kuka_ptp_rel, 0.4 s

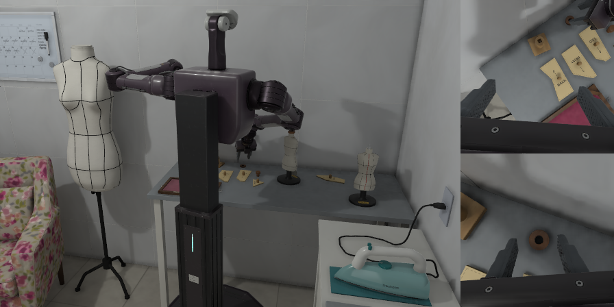R joints 61 5 -88 62 -42 -28 -92, 570 115 64, 37 31 -87, 65 -76 0, 52. L joints 75 96 -63 133 -75 3 -77, 401 332 318, 35 -15 -92, -43 -90 -1, 110. Torso joints 849. Base. Camera -1283 -713 816, 84 42 -34, 44 -90 0

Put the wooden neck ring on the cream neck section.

R: PTP_REL {A1 -0.13, A2 -0.57, A3 -0.25, A4 -1.30, A5 0.54, A6 0.54, A7 -0.55}
L: PTP_REL {A1 -0.01, A2 0.01, A3 -0.01, A4 -0.05, A5 0.02, A6 0.02, A7 -0.06}
